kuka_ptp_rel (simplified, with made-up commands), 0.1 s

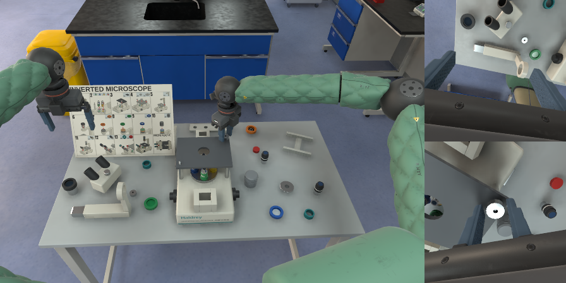R joints 113 15 -110 91 -68 77 25, 781 98 174, 0 -1 -100, 69 -72 1, 33. L joints -16 118 23 100 117 -90 19, 670 585 339, 0 0 -100, 0 -100 0, 110. Torso joints 579. Camera -24 206 950, 71 -5 -71, -6 -100 2

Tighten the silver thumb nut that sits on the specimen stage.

R: PTP_REL {A1 -0.84, A2 0.29, A3 1.15, A4 0.04, A5 -1.01, A6 0.85, A7 -10.98}
